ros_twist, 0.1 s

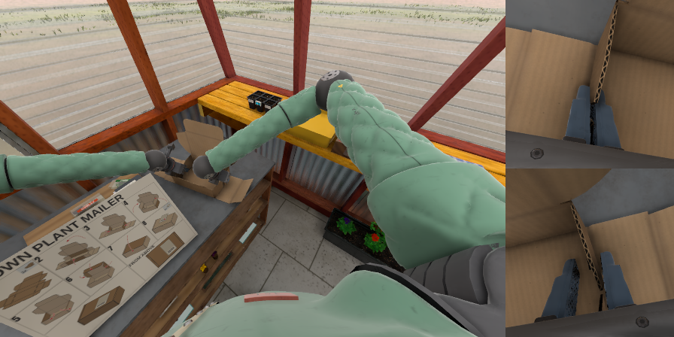R 679 4 837, 40 -29 -87, -58 -81 0, 24. L 794 197 822, 46 -32 -83, -57 -82 0, 3. Base. Head -13 47. Camera 142 -14 1478, 66 -15 -74, -22 -98 0

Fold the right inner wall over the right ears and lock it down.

right_twist: {linear: {x: -0.024, y: 0.016, z: 0.039}, angular: {x: 0.00, y: 0.00, z: 0.00}}
right_gripper: {position: 0.024}
left_twist: {linear: {x: 0.000, y: 0.000, z: 0.000}, angular: {x: 0.00, y: 0.00, z: 0.00}}
left_gripper: {position: 0.000}
cmd_vel: {linear: {x: 0.000, y: 0.000}, angular: {z: 0.00}}
head: {pan: 0.00, tilt: 0.00}
